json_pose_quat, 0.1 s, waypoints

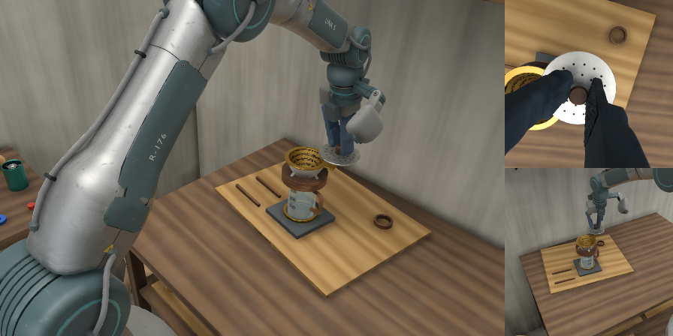R 704 76 245, 19 -3 -98, -19 -98 -1, 20. Base. Camera -36 -382 757, 58 59 -56, 72 -69 2
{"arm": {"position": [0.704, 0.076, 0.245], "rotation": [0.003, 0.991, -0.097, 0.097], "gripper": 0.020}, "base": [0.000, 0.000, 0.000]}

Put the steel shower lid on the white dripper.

{"arm": {"position": [0.674, 0.135, 0.240], "rotation": [0.004, 0.991, -0.096, 0.093], "gripper": 0.000}}
